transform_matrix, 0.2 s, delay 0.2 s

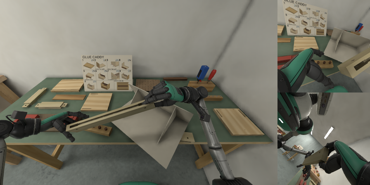R 337 -28 298, -11 91 -39, -30 34 89, 23, tips 15 28 123, 23 77 125, 5 55 120, -10 43 56, -22 42 51. L 336 278 140, -11 -75 -66, -99 6 9, 96, tips 15 12 123, 24 -105 124, 6 -106 126, -10 -40 66, -21 -39 60. Base. Head 0 39. Camera 102 5 559, 75 0 -66, 0 -100 0
right matrix: -0.947 -0.303 -0.111 0.337 -0.217 0.343 0.914 -0.028 -0.239 0.889 -0.390 0.298; gripper: 0.023; thumb: 0.015 0.028 0.123; index: 0.023 0.077 0.125; middle: 0.005 0.055 0.120; ring: -0.010 0.043 0.056; little: -0.022 0.042 0.051
left matrix: 0.030 -0.994 -0.105 0.336 -0.663 0.059 -0.746 0.278 0.748 0.092 -0.657 0.140; gripper: 0.096; thumb: 0.015 0.012 0.123; index: 0.024 -0.105 0.124; middle: 0.006 -0.106 0.126; ring: -0.010 -0.040 0.066; little: -0.021 -0.039 0.060
base: 0.000 0.000 0.000
head: 0.002 0.680

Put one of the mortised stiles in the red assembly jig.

right matrix: -0.947 -0.301 -0.111 0.338 -0.214 0.334 0.918 -0.031 -0.240 0.893 -0.381 0.298; gripper: 0.008; thumb: 0.022 0.066 0.106; index: 0.020 0.048 0.118; middle: 0.006 0.055 0.121; ring: -0.010 0.043 0.055
left matrix: 0.031 -0.994 -0.106 0.336 -0.665 0.059 -0.744 0.275 0.746 0.093 -0.660 0.141; middle: 0.006 -0.106 0.125
base: -0.002 0.028 0.001
head: 0.003 0.680
